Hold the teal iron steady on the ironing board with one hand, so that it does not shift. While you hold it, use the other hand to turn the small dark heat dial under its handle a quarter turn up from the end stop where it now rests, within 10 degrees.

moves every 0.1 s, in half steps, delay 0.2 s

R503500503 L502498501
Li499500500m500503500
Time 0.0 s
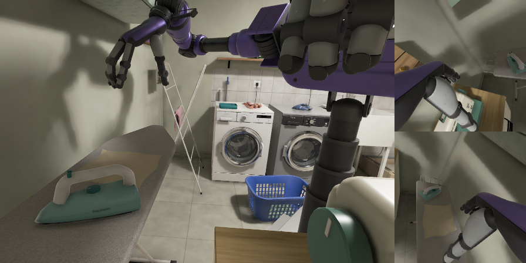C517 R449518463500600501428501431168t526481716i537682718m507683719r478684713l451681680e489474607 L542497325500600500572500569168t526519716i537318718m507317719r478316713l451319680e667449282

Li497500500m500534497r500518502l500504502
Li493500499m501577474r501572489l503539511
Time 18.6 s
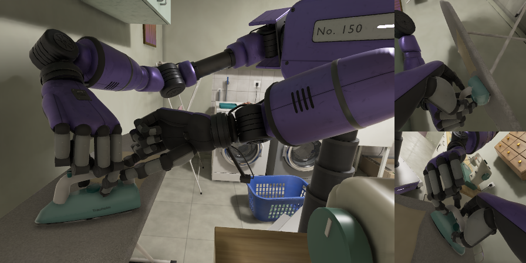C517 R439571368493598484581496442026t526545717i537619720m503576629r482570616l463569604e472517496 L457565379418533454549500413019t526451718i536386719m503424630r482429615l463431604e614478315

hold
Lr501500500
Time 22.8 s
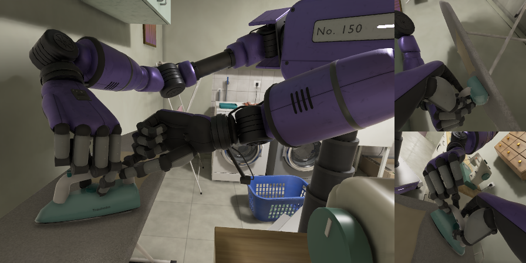C517 R439571368493598484581496442014t526554717i532614718m507576624r482571610l462570600e472517496 L457566379418533453549500413005t523440717i528396719m511421609r482425598l461427589e614478315

R502496501500512500500t500507498i499495499r500501498 Lt503473491i505527490
R504498501500522500500t501507498i499496499m501500498l501500499
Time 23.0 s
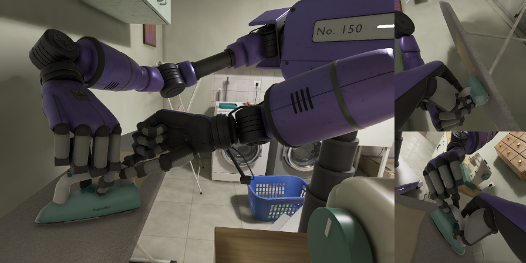C517 R438571368492598484580497440012t526556716i530612718m509576622r483571609l463570598e472517497 L457566379418533453549500413005t523440717i528396719m511421609r482425598l461427589e614478315

R504498501499530502500t501502500i498501500m501501499
R504498501498534500500t502500501i498503501m501501501l501499500e501514522
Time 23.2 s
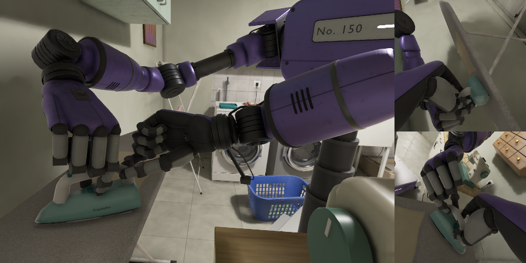C517 R438571368491599486574497432010t525557716i530610717m509576621r483572608l463570598e472519499 L457566379418533453550500413005t524440717i529396719m511421610r482425598l461427589e614478315

R504496501498536500500m501500502r500500501l500499501 Lt501473491
R504496499498536500500t502502500i499500500
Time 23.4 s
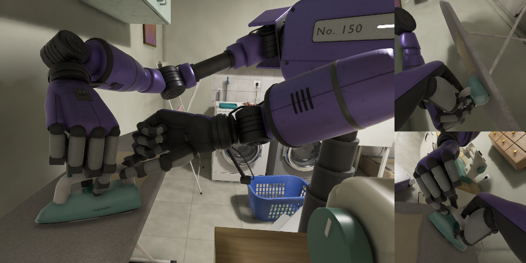C517 R438571368489599487567498425012t525556716i529612718m510576621r483572608l463570598e472520504 L457566379418533453550500413005t524440717i529396719m511421610r482425598l461427589e614478315

R504498501496534501500t501505499i499496499m501500501
R504498501496534499500t501506498i499495499
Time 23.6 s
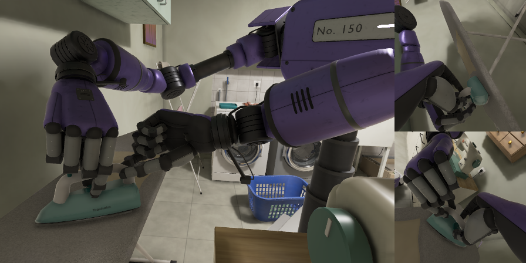C517 R438571368487599489555498417013t526555717i528614719m511576622r483571609l462569599e472521509 L457566379418533453550500413005t523440717i529396719m511421610r482425598l461427589e614478315

R504498501496534499500t501507498i499495499r500500499l501500499
R506498499498534500500t502506499i500496500m500500499
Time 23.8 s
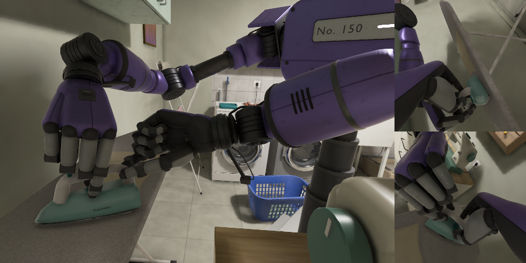C517 R438571369485598491544498410010t525557717i528611718m511576622r483571609l462569599e472523513 L457566379418533453550500413005t523440717i529396719m511421610r482425598l461427589e614478315

R506496499498534500500t502507499i500496500l501501499 Lt500473491
R506496499498534500500t503508498i501495499r500501499
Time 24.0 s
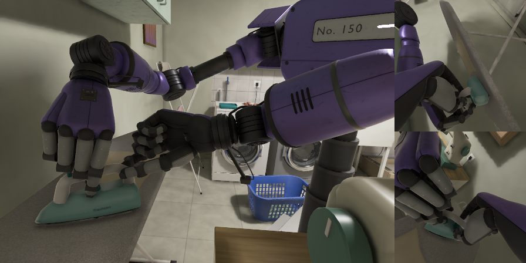C517 R438571369484598492532498405009t524558716i527610718m511576622r483571609l463569598e472524516 L457566379418533453550500413005t523440717i529396719m511421610r482425598l461427589e614478315

R504498499498534500500t503510498i501493498m500501499l501501499
R506498499498526500500t503511498i501491498r500500498
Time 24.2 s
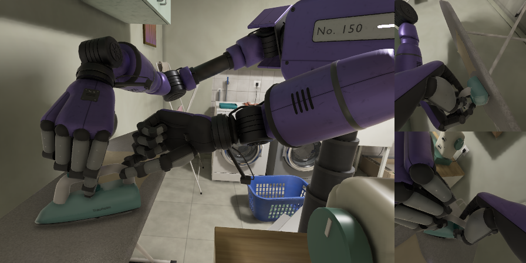C517 R438571369484599494519498402008t525558716i528609718m511576621r483572608l463570598e472525518 L457566378418533453550500413005t523440717i529396719m511421610r482425598l461427589e614478315

R506498499498516500500t503512497m500501499l500500499
R504498499498508500500t503513497i501490498m500500499r499500498l500500499
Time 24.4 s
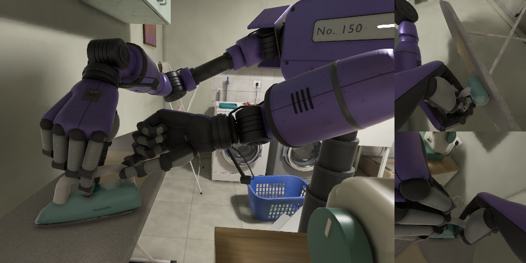C517 R438570369483599496508497400007t525559717i528609718m512576620r483572607l463570597e473526519 L457566378418533453550500413005t523440717i529396719m511421610r482425598l461427589e614478315

Rt503514496i501488497m500500498l500500499 Lt499473491i504528489
Rt503515496r499501498l501500498
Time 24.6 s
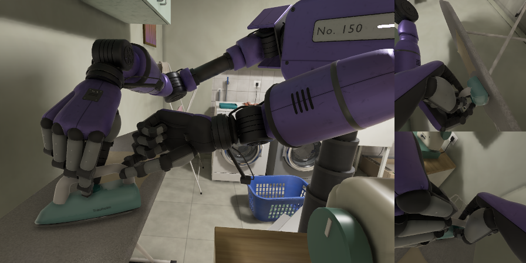C517 R438570369483598496504497400007t525559717i528608718m512577620r483572606l462570596e473527519 L457566378418533453550500413005t523440717i529396719m511421610r482425598l461427589e614478315

Rm500501498r500501498l501501498
Rt503513497i502490497m500501498r500501498
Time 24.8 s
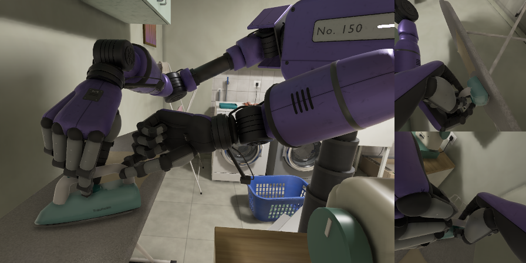C517 R438570368483598496504496400007t525559717i527608718m512577618r482572606l462570596e473527519 L457566378418533453550500413005t523440717i529396719m511421610r482425598l461427589e614478315

Rt501505499i501496499m500500499r500501500l500500501
Rt500499500i500501500m500499501r500499501
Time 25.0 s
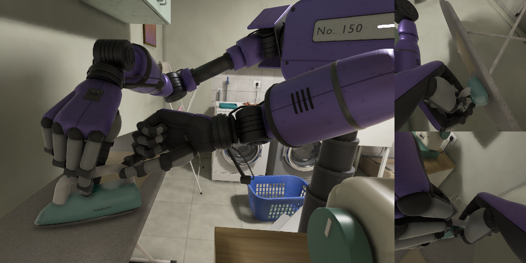C517 R438570368483598496504496400007t525559717i527608718m512577617r483572604l462571594e473527519 L457566378418533453550501413005t523440717i530396719m511421610r482425598l461427589e614478315

Rt500498500i500502500
Rt500497500i499503500
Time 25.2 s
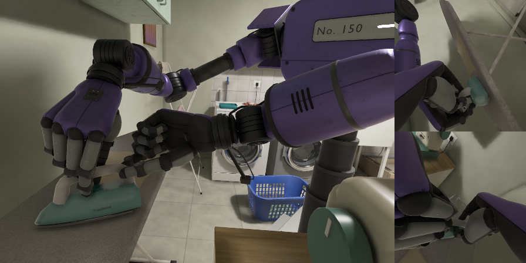C517 R438570368483598496504496400009t524558717i527609719m512577618r483572605l462571596e473527519 L457566378418533453550501413005t522440717i530396719m511421610r482425598l461427589e614478315

Rt501496500i500504500 Lt498474491
Rt501497500
